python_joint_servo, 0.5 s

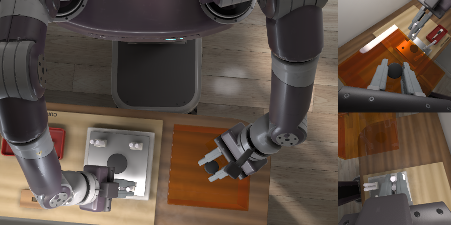R joints -3 36 17 92 -125 -45 54, 498 -34 244, 5 58 -81, 100 -8 0, 12. L joints 15 12 14 120 67 41 53, 447 152 338, 36 -53 -76, -83 -56 -1, 29. Torso joints 905. Base. Camera 433 64 1288, -11 0 -99, -1 100 0
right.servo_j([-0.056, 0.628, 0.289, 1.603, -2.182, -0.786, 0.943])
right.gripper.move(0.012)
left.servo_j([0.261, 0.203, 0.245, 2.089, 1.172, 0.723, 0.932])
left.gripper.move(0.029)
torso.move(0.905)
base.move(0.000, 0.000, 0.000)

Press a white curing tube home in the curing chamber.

right.servo_j([-0.066, 0.799, 0.381, 1.505, -2.012, -0.695, 0.730])
right.gripper.move(0.000)
left.servo_j([0.265, 0.199, 0.245, 2.092, 1.172, 0.727, 0.930])
left.gripper.move(0.000)
